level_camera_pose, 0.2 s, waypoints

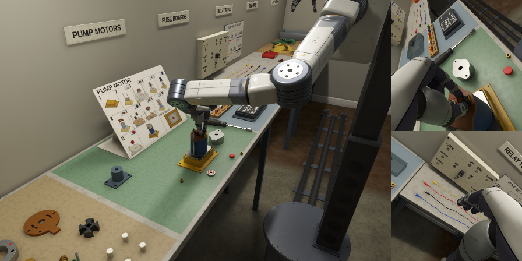R 593 114 1600, 0 100 0, -86 0 51, 96, tips 15 -12 123, 21 106 124, 4 106 125, -13 107 122, -28 104 102. L 27 470 868, 6 99 10, -49 12 -87, 0, tips 16 -36 124, 16 -58 125, 6 -45 63, -10 -43 56, -22 -41 51. Camera 608, 0 48 88, 100 0 0
R648528650500600500414500551096t500500500i500500500m500500500r500500500l500500500 L507618467506599510451512413000t500500500i500500500m500500500r500500500l500500500

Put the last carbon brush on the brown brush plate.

L507618467501600502451503413000t500488496i502511496r500501500l501500500
